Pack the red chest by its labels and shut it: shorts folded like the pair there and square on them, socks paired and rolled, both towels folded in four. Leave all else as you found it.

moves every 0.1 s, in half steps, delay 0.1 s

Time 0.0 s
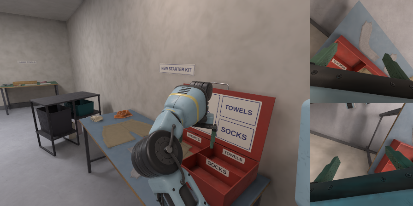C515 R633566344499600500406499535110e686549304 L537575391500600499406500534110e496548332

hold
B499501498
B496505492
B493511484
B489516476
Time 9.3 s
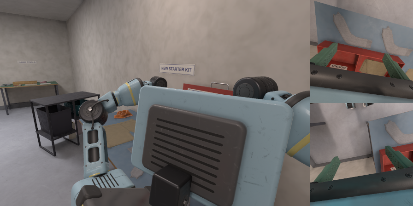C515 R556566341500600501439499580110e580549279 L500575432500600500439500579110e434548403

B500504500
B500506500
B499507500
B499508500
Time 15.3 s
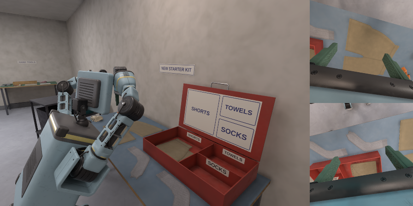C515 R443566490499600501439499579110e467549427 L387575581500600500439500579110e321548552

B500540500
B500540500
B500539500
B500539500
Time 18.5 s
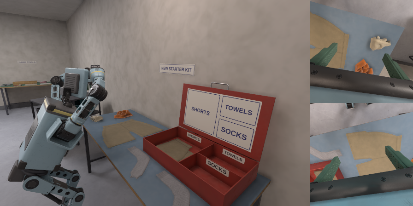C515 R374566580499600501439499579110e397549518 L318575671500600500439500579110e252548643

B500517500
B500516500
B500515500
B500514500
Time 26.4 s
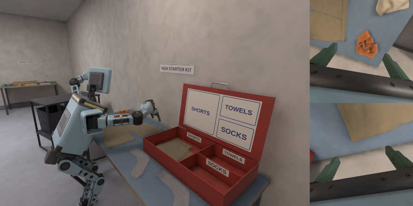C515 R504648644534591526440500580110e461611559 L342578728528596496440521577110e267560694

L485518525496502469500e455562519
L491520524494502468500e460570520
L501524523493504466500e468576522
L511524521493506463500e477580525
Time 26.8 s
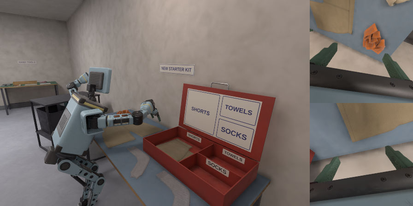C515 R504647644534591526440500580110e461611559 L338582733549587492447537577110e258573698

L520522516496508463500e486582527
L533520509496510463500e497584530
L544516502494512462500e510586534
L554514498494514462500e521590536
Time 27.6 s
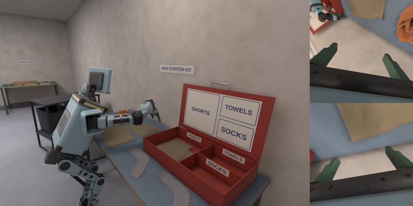C515 R504648644534591525440500580110e461611559 L357590735584547473489563577110e262610712

L598548479483514501500e586550533
L600562478482512511500e586536528
L597574475484510520500e582524521
L589578471486508527500e584514518
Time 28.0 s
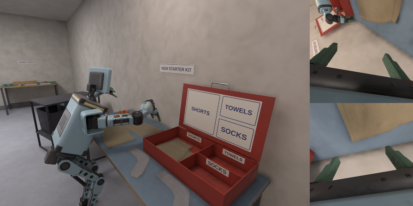C515 R504648644534591525440500580110e461611559 L378601731581542459498572569110e280621719

L584578466490508532500e581508512
L579580461494508536500e580500508
L572574460499506537500e579492505
L566570458503504535500e577486503
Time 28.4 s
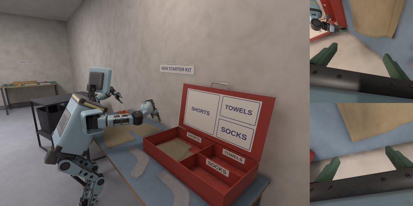C515 R504647644534591525440500580110e461611559 L397618723566556450485576563110e299623723

L559566457507504534500e576482500
L552560458511504535500e575476496
L544554464514502535500e570476492
L538548470517502532500e565472489
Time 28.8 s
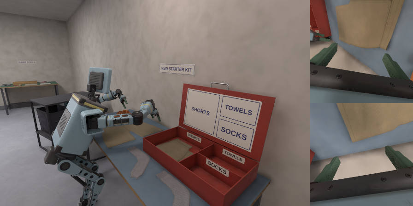C515 R504648644534591525440500580110e461611559 L410631715549571450469568566110e316619723

L534542475520500529500e560466488
L528536482521498527500e557470485
L522530488522498526500e553470484
L518524492524498525500e547468481
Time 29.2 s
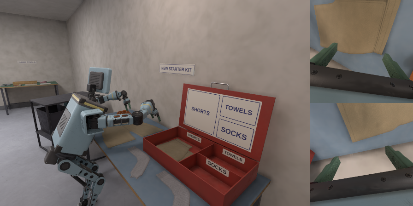C515 R504648644534591525440500580110e461611559 L418642709527588462454547575110e329613720

L514520497524496522500e542468481
L513512501523496516500e538468483
L509514502523496516500e535474483
L509506505520496513500e529472483
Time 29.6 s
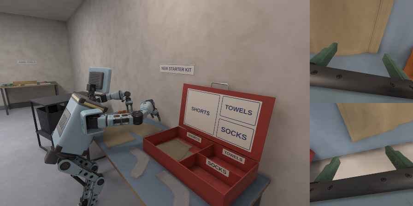C515 R504648644534591525440500580110e461611559 L422647708512597479446524581110e339606716

L506504505517496511500e521476486
L503500508516496509500e517482488
L503500508514496508500e519486488
L505496507512496505500e511484491
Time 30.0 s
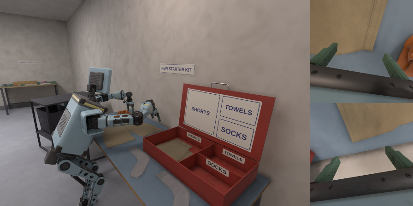C515 R504648644534591525440500580110e461612559 L423648709503600493442508581110e344601713

L503500503507498504500
L500502503506500503500
hold
L500500500500500500500
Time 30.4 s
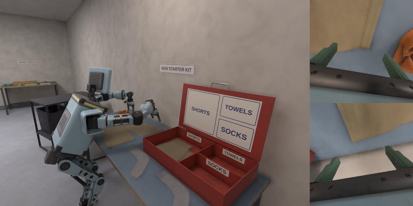C515 R504648644534591525440500580110e461611559 L424648710500600500440500580110e347599711

hold
hold
R509520505499500501487 L504520504500500500487
R517538511499500501474 L507540510500500500474
R520548513499500501500 L509550511
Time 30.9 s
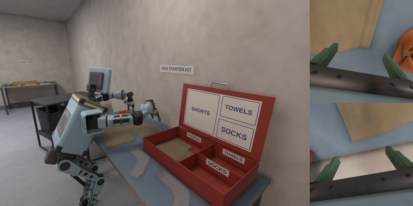C515 R505649644534591525440500580105e460612560 L424649711500600500440500580101e347600711

R520546513499500501480 L509548511500500500484
R519544512499500501500 L509546511
R519544512499500501487 L509546511500500500487
R522544512499500501500 L509548511
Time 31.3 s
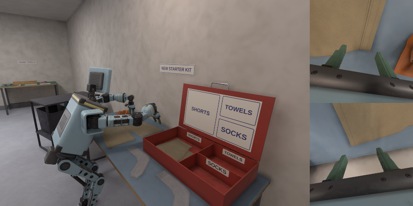C515 R509658647532592524440500580070e459616565 L426659713500600500440500580070e349605711

R520544513499500501487 L509548511500500500487e511516494
R520544513499500501500 L510546509
R519540512499500501500 L509544508
R510532507 L505536507
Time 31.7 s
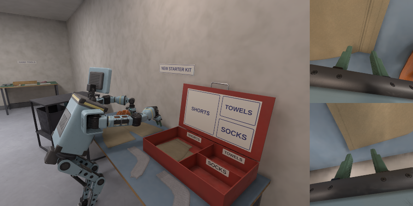C515 R513668650531592523440500580044e456620573 L428669715500600500440500580044e351610709

R503520503 L503520503
R501516499 L500514500
R500516500 L501516499
R500518500 L500518500
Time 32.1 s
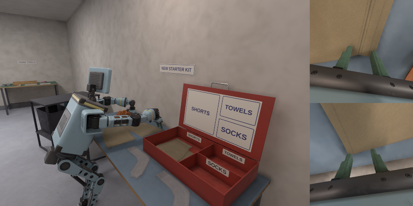C515 R515675651530593522440500580044e454622576 L429676716500600500440500580044e352613709

R500516500 L500516500
R500508500
L500502500
hold
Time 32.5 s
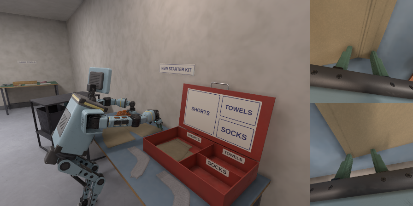C515 R515678651530593522440500580044e453624576 L429679716500600500440500580044e352615708

hold
R500504500 L500502500
R500508500 L500504500
R500510500 L500506500
R500508500 L500506500
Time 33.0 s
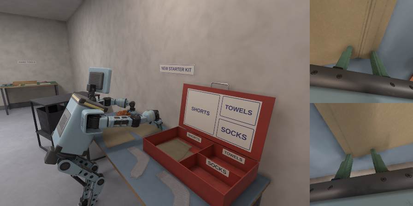C515 R515679651530593522440500580044e453624577 L429680716500600500440500580044e352615708

R500506500 L500506500
hold
hold
R500504503499500501494 L501506499500500500494
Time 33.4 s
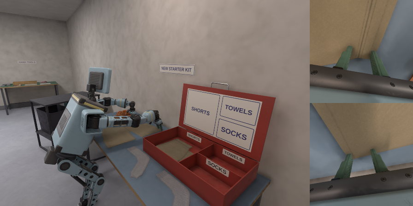C515 R515680651530593523440500580044e453624577 L429680716500600500440500580044e353615708

R499504504499500501490 L503506497500500500490
R496504504500500500500 L504506496
R497504503500500500494 L503506494499500499494
R497504506 L504506493
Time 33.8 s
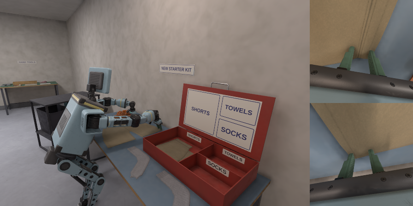C515 R514680652530593522440500580029e453624578 L429680716500600501440499580029e353615708

R497504506500500500495 L504506496499500501495
R496504504 L504506496
R497504503500500500495 L504506496500500500495
R497504506 L503506494
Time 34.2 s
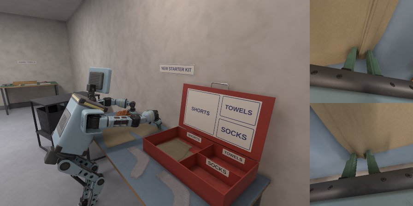C515 R514680653530593523440500580019e452624578 L430680715500600500440500580020e354615707

R499504504499500501495 L503506494499500499494
R497504506 L504506496
R496504504500500500493 L504506496500500500493
R496504507500500500493 L505506494500500500493
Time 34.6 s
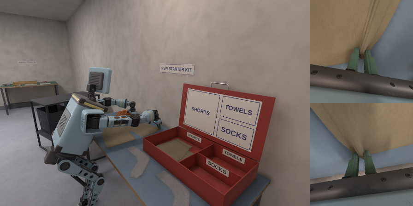C515 R513680654530593522440500580010e452624579 L431680714500600500440500580011e354615707

R496504507500500500495 L507506493499500501495
R496504507500500500495 L505506494499500501495
L503506497500500500495
hold
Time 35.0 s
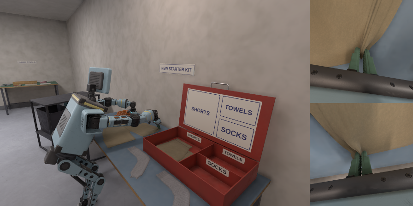C515 R512680655530593522440500580004e451624580 L431680713500600500441500580010e355616706

hold
R500504500500500500490
hold
hold
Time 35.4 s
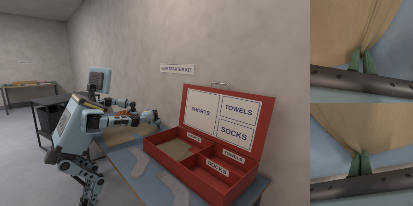C515 R512680655531593522440500580003e451624580 L432680713500600500441500580010e355616706

R497488497 L497494497
R493470493e513482474 L493484496
R491460492501500499500 L493476496
R488460492 L494472495
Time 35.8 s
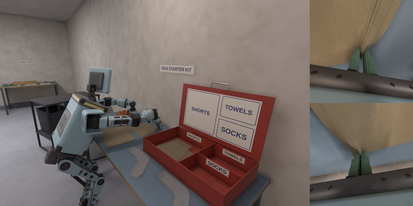C515 R511676654531592523440500580003e453623577 L431678712500600500441500580010e354615707

R490460493501500499500 L494472495
R490458493 L494474497
R491460492501500499500 L494474497e493482505
R491464492501500499500 L494474495e497480503
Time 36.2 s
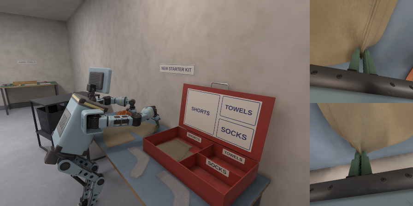C515 R509668653532592523440500580003e456619572 L430672711500600500440500580010e352612709

R494478495
L499496499
L499502501
hold
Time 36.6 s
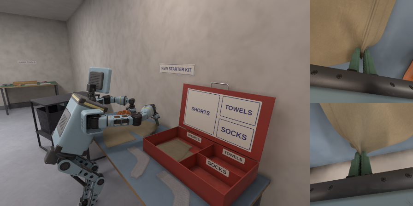C515 R508663651533591524440500580003e457617569 L429669710500600500440500580010e352609709

hold
hold
hold
R488480492 L491488495501500499500
R477460481501500499500 L485476489503500497500
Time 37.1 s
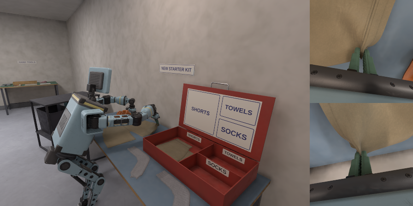C515 R507662651533591524440500580003e457617569 L429669710500600500440500580010e352609709

R471450476 L482470487503500497500
R469454477 L482474487503500497500
R471454479500500500500e509478467 L483474489
R471454479e507476469 L481474488501500496500
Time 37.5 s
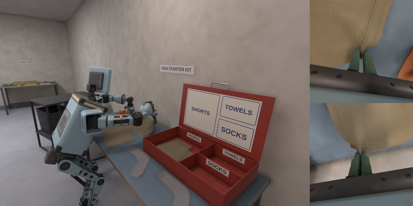C515 R501652647534591525440500580003e460614562 L425663708503600503441500580010e347606712

R471454479501500499500e507478474 L482472487
R471454479e505480472 L482472487503500497500
R471454479 L482474487503500497500
R471454479500500497500 L484472488503500497500
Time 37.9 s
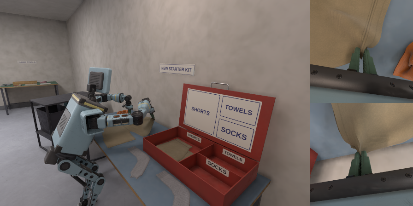C515 R495641642535590526440500580003e462609555 L421656705506600504441500580010e342603714

R466464474 L478478485504500496500
R462468470501500499500 L475480483505500494500
R461472469501500499500 L474482481503500494500
R459472470501500499500e502496486 L474482481503500494500e473484508
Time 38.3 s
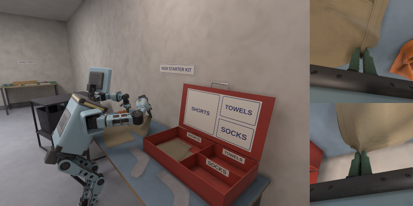C515 R487633636537589527440500580003e462606549 L416652701510599507441500580010e337601716

R459470470501500499500e502488472 L474482481505500494500
R459472470503500497500e500480467 L474482481505500494500
R461470469 L474482481505500494500
R462470470501500499500 L475480483504500493500
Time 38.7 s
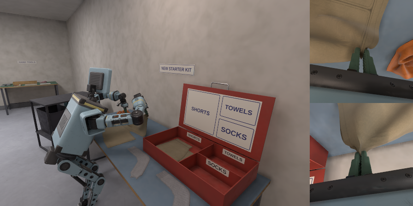C515 R478626629539588529440500580003e463604543 L411647697515598511441500580010e331598718

R461474472500500497500 L474486481503500494500
R461474472501500496500 L474482481504498496500
R458482469 L474488481504500496500
R458490466501500499500 L475494483505500494500
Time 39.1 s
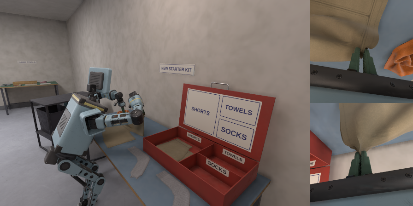C515 R469620623541586530440500580003e462601538 L405644693519597515440500580010e326596719

R458496466503500497500 L475498483505500494500
R458496469503500497500e498494476 L474498481503500494500
R458496469503500497500e496490478 L474498481503500494500
R456496468 L474498481504500496500
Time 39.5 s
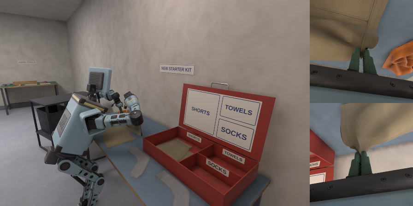C515 R460619616543584532440500580003e462600532 L400643689524595518440500580010e322596720

R458496466501500496500 L474500481504500496500
R458496466501500496500e493480478 L474498481504500496500e485492502
R456496468503500497500e492472473 L474498481504500496500e486490501
R459496470e492478482 L477498484503500494500
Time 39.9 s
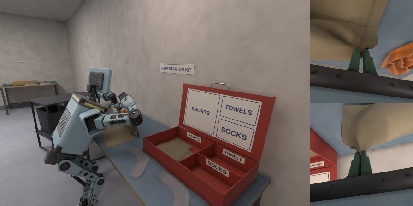C515 R450618609546582534440500580003e461598528 L394643685528594521441500580010e318595721

R477498481e495490493 L485500489
R493500493500500500500e498498496 L496500496501500499500
hold
hold
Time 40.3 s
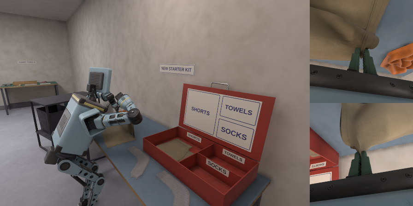C515 R446618605546582534440500580003e460595525 L391643683530593522441500580010e316594721

hold
hold
hold
R499498501
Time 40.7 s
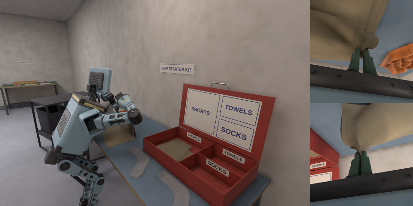C515 R446618605546582534440500580003e460595525 L391643683530593522441500580010e316594721

hold
hold
hold
hold
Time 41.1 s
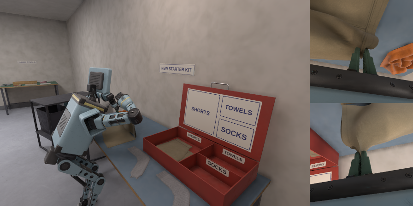C515 R446617605546582534440500580003e460595525 L391643683530593522441500580010e316595721

hold
hold
hold
R501500501 L501500501
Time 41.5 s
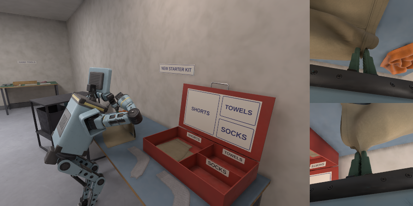C515 R446617605546582534440500580003e460595525 L391643683530593522441500580010e316595721

B499500500
R503500503 L503500503 B498500500
R504500501 L503498503 B497500500
R504500501 L504498504 B497500500
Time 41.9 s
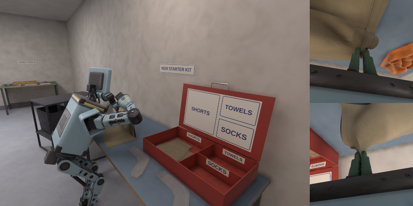C515 R446618606546582534440500580003e460595525 L392643683530593522441500580010e316595721

R506500503 L506500505 B496500500
R507500507 L509500505 B495500500
R509498508 L509500505 B495500500
R510498507 L509500508 B494500500
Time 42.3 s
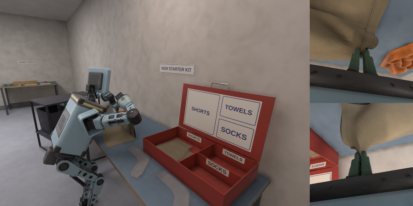C515 R446618605546582534440500580003e459595524 L392643683530593522441500580010e315595720

R512500508 L510500509 B493500500
R512500508 L512498508 B492500500
R513500509 L513498509 B492500500
R515500511 L515500511 B491500500
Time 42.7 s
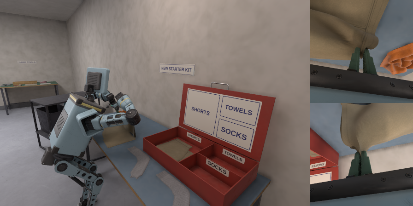C515 R446618605546582534440500580003e456596523 L391643683530593522441500580010e314595718

R516500512 L516500512 B490500500
R516498512 L516500512 B490500500
R516498512 L516498512 B489500500
R518500513 L519500512 B488500500
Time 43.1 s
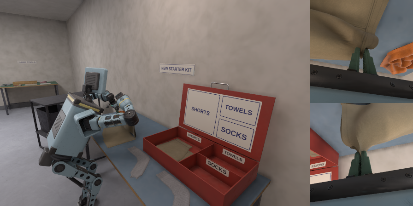C515 R446617605546582534440500580003e453596522 L391643683530593522441500580010e312596715

R519500515 L520500513e508492497 B488500500
R519498515 L520500516e508494497 B487500500
R520498516 L522498518 B487500500
R520500516 L520500516 B486500500
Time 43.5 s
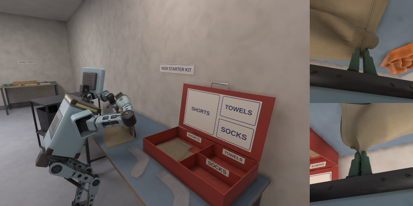C515 R446618606546582534440500580003e449597520 L391643683530593522441500580010e309595711

R523500516 L523498516 B486500500
R523500516 L523500516 B485500500
R525500517 L525498517 B485500500
R523498519e500496508 L523498519 B485500500
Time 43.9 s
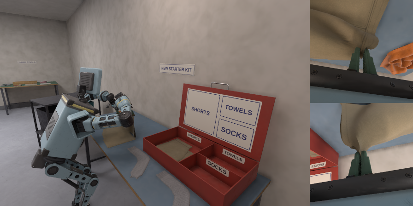C515 R446618605546582534440500580003e445598519 L391643683530593522441500581010e307596707

R525498520e500494508 L526500519 B485500500
R526498519 L526500519 B484500499
R526500519 L526498519501498499500 B483500499
R526500519 L525502517 B483500500
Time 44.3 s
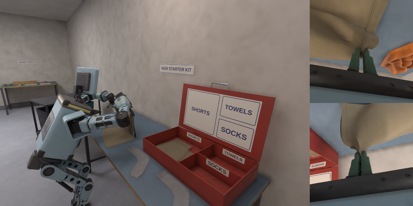C515 R446618605546582534440500580003e439597517 L392643683530593522441500580010e305596702

R526498519501500499500 L526498519 B483500500
R526500519 L526498522 B483500500
R528500520 L528500520 B483500500
R526498522 L528500520 B483500500
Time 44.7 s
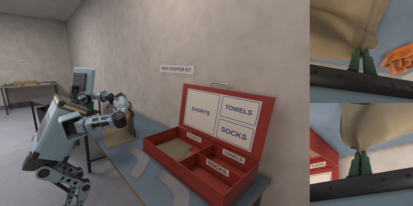C515 R446618605546582534440500580003e433598516 L391643683530593522440500580010e302597697

R526498522 L528498520 B483500500
R528500520 L528498520 B483500500
R528500520 L528500520e519494491 B483500500
R528498520 L528500520 B483500500
